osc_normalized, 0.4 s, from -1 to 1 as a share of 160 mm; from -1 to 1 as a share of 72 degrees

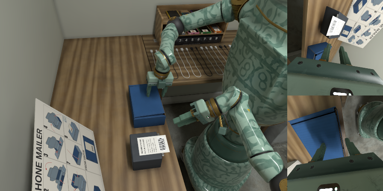R 452 -121 80, 11 -2 -99, -99 4 -11, 63. L 424 110 154, 82 -10 -56, 57 15 81, 28. Base. Camera 658 535 766, -15 -68 -71, -98 19 3

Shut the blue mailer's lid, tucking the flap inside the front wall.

[-0.004, 0.002, -0.066, 0.001, 0.067, 0.000, -0.13, 0.011, 0.187, -0.045, 0.114, 0.006, -0.041, 0.49, 0.000, 0.000, 0.000]
